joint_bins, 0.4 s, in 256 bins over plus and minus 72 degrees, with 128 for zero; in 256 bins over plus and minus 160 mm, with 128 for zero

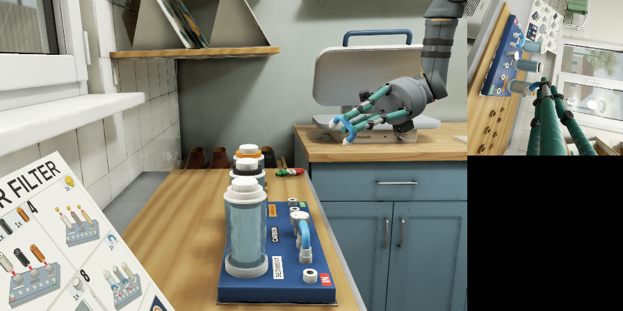R joints -69 104 61 115 78 92 17, 604 144 1072, 76 62 -21, -38 68 63, 20. Torso joints 875. Base. Camera 785 954 1207, 8 -97 -24, -100 -8 -3

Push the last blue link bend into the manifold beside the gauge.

120 103 163 109 165 177 131 21 128 128 128 128
